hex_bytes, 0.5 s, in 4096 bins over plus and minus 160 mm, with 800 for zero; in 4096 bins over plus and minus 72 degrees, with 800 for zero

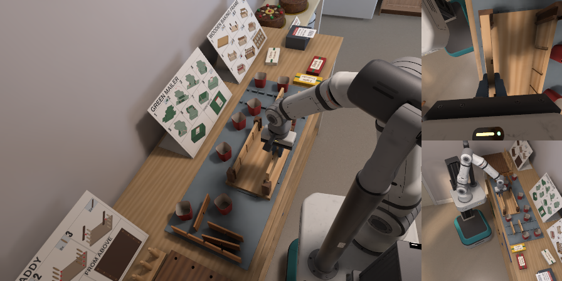R 113 899 606, 0 100 0, -89 0 45, 12. Base. Camera 1033, -12 79 61, 99 15 0

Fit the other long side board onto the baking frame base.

80080387A800800800FFF800800800
